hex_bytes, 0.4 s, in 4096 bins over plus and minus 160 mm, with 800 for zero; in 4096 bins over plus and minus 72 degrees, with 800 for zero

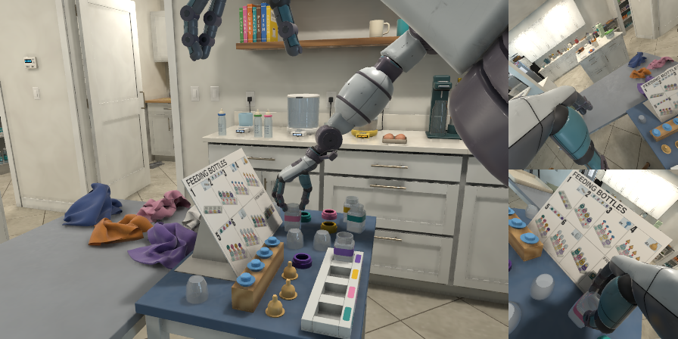R 120 446 1236, -1 100 0, -100 -1 2, 36, tips 21 27 153, 30 84 155, 6 84 154. L -13 -32 602, 0 100 0, 96 0 -29, 119, tips 22 14 152, 30 -130 154, 6 -130 154. Base. Camera 535, 0 25 97, 100 2 0

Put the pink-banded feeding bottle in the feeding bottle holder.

8887BF6848018017E4D1B8098207F47F87E57FF7FE7EF7FB800800800800800800000800800800800800800800800800800800800
